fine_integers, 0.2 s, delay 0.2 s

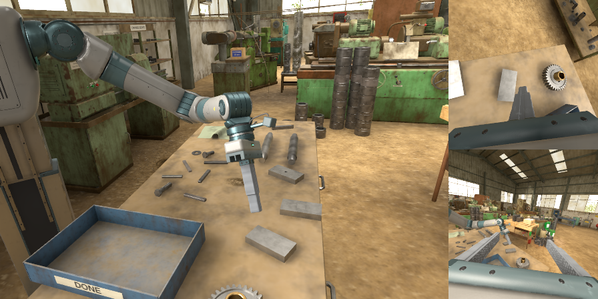R 668 -38 455, 6 100 -7, 100 -6 -2, 128. L 591 545 126, 49 -11 -87, 50 -78 38, 0. Camera 1074 199 542, -80 44 -40, 50 86 -5
66764,-3820,45509,-13188,-12152,-12057,12800,59102,54492,12606,26560,8803,6389,0

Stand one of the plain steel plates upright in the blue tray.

66795,-3825,45498,-13180,-12151,-12071,12800,58531,55151,10956,27718,7849,7108,4927
